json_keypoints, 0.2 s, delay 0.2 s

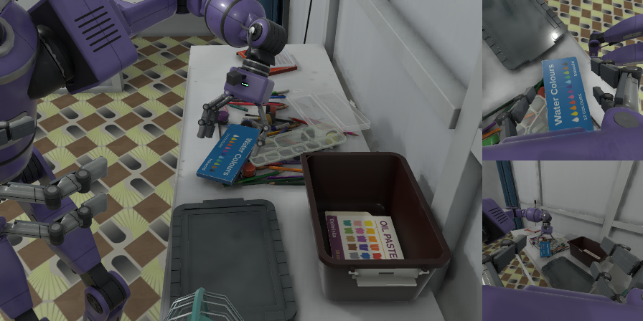R 493 -69 364, -7 100 -7, 98 6 -17, 128. L 333 370 82, 5 -54 -84, -93 -33 15, 110. Camera 960 -269 693, -55 59 -59, 73 68 0
{"right": {"points": [501.9, -188.0, 372.5, 420.6, -72.8, 376.5, 566.2, -64.2, 351.8]}, "left": {"points": [326.2, 435.0, 182.8, 271.9, 348.7, 92.0, 393.4, 391.6, 72.2]}}

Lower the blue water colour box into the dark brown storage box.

{"right": {"points": [501.8, -188.1, 372.9, 420.5, -73.0, 376.8, 566.1, -64.4, 352.2]}, "left": {"points": [327.2, 426.7, 163.1, 273.2, 340.4, 72.1, 394.7, 383.5, 52.6]}}
